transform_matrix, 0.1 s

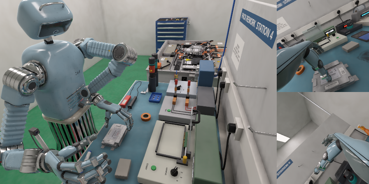R 452 -364 342, 66 74 14, 68 -67 31, 108, tips 16 23 126, 25 155 127, 7 155 127, -11 156 122, -28 156 103. L 324 -26 85, 10 -25 -96, -100 -1 -10, 108, tips 16 -23 126, 25 -155 127, 7 -155 127, -11 -156 122, -28 -156 103. Camera 668 -607 681, -30 81 -51, 95 31 -7
right matrix: -0.321 0.679 0.660 0.452 0.107 -0.667 0.737 -0.364 0.941 0.308 0.141 0.342; gripper: 0.108; thumb: 0.016 0.023 0.126; index: 0.025 0.155 0.127; middle: 0.007 0.155 0.127; ring: -0.011 0.156 0.122; little: -0.028 0.156 0.103
left matrix: -0.016 -0.995 0.097 0.324 -0.968 -0.009 -0.252 -0.026 0.251 -0.098 -0.963 0.085; gripper: 0.108; thumb: 0.016 -0.023 0.126; index: 0.025 -0.155 0.127; middle: 0.007 -0.155 0.127; ring: -0.011 -0.156 0.122; little: -0.028 -0.156 0.103

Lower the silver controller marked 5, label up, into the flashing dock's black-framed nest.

right matrix: -0.322 0.679 0.660 0.452 0.107 -0.667 0.737 -0.364 0.941 0.308 0.142 0.342
left matrix: -0.045 -0.997 0.068 0.310 -0.981 0.031 -0.189 -0.019 0.187 -0.075 -0.980 0.070
